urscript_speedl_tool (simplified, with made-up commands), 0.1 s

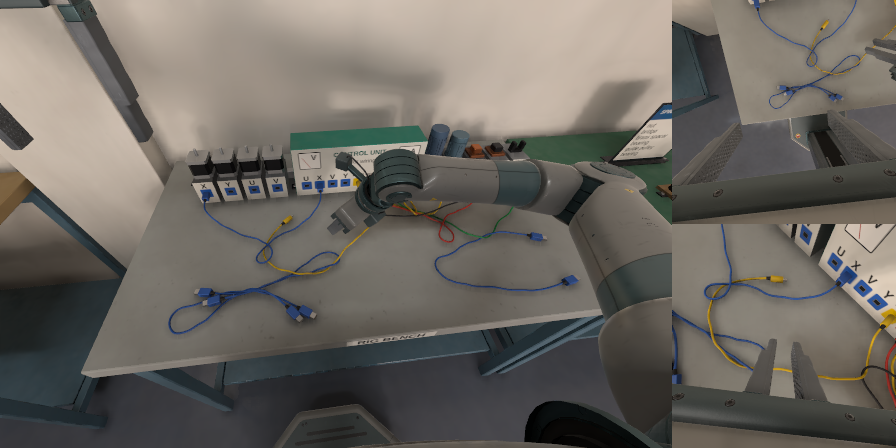R 4 501 431, -36 87 34, 68 0 73, 23. L -302 168 289, 0 100 0, 99 0 12, 128. Base. Camera 591, 0 75 66, 100 0 0

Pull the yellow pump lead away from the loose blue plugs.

right: speedl(in_tool([0.108, -0.234, 0.064, 0.15, 0.01, -0.27]), a=5)
right: rq_move(210)
left: speedl(in_tool([0.000, -0.003, 0.001, 0.00, 0.00, 0.00]), a=5)
left: rq_move(0)
set_base([0.000, 0.000, 0.00])
